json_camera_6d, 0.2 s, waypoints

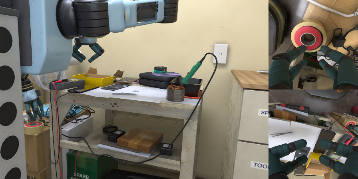R -192 -108 952, -1 92 39, -99 -6 11, 22, tips 19 -19 109, 19 19 109, -19 19 109, -19 -20 109. L -478 128 1150, 25 94 24, -17 -20 97, 30, tips 18 24 131, 19 -22 131, -19 -22 132, -19 22 131. Base. Camera 841, 3 -98 -19
{"right": {"position": [-0.192, -0.108, 0.952], "rotation": [-0.128, 0.383, -0.915, -0.992, -0.060, 0.113], "gripper": 0.022, "thumb": [0.019, -0.019, 0.109], "index": [0.019, 0.019, 0.109], "middle": [-0.019, 0.019, 0.109], "ring": [-0.019, -0.020, 0.109]}, "left": {"position": [-0.478, 0.128, 1.150], "rotation": [-0.953, 0.283, -0.112, -0.172, -0.197, 0.965], "gripper": 0.030, "thumb": [0.018, 0.024, 0.131], "index": [0.019, -0.022, 0.131], "middle": [-0.019, -0.022, 0.132], "ring": [-0.019, 0.022, 0.131]}, "base": [0.000, 0.000, 0.000]}

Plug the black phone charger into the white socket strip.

{"right": {"position": [-0.193, -0.109, 0.952], "rotation": [-0.128, 0.383, -0.915, -0.992, -0.060, 0.113], "gripper": 0.022, "thumb": [0.019, -0.018, 0.109], "index": [0.019, 0.018, 0.109], "middle": [-0.019, 0.020, 0.109], "ring": [-0.019, -0.020, 0.109]}, "left": {"position": [-0.493, 0.121, 1.194], "rotation": [-0.978, -0.083, -0.191, -0.172, -0.198, 0.965], "gripper": 0.038, "thumb": [0.018, 0.027, 0.131], "index": [0.019, -0.027, 0.131], "middle": [-0.019, -0.027, 0.131], "ring": [-0.019, 0.027, 0.131]}, "base": [0.000, 0.000, 0.001]}
